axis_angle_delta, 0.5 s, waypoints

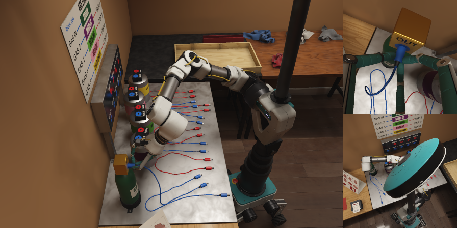R 734 53 293, 55 -18 -82, -42 -91 -8, 11, tips 0 -15 198, 4 9 197, -8 6 197. Base. Camera 770 676 1181, -22 -67 -70, -94 33 -2

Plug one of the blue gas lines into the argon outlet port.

position: -2.4 0.6 1.7; rotation: 0.53 0.25 -0.81 1.5; gripper: 2.0; thumb: 0.0 -0.6 0.0; index: 0.6 0.3 0.1; middle: -0.6 0.3 0.1
base: 0.0 0.0 0.0
